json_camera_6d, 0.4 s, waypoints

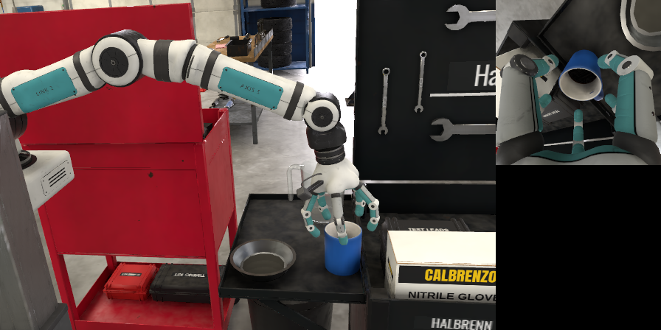R 203 124 983, 23 91 34, 18 -38 91, 103, tips 0 -61 147, 57 -19 147, 35 48 147, -35 48 147, -57 -19 147. Camera 1581, -6 -92 -38
{"arm": {"position": [0.203, 0.124, 0.983], "rotation": [-0.956, 0.150, 0.251, 0.178, -0.384, 0.906], "gripper": 0.103, "thumb": [0.000, -0.061, 0.147], "index": [0.057, -0.019, 0.147], "middle": [0.035, 0.048, 0.147], "ring": [-0.035, 0.048, 0.147], "little": [-0.057, -0.019, 0.147]}}

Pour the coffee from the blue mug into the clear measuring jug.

{"arm": {"position": [0.207, 0.165, 1.001], "rotation": [-0.956, 0.151, 0.252, 0.178, -0.385, 0.906], "gripper": 0.086, "thumb": [0.000, -0.050, 0.147], "index": [0.047, -0.015, 0.147], "middle": [0.029, 0.039, 0.147], "ring": [-0.029, 0.039, 0.147], "little": [-0.047, -0.015, 0.147]}}
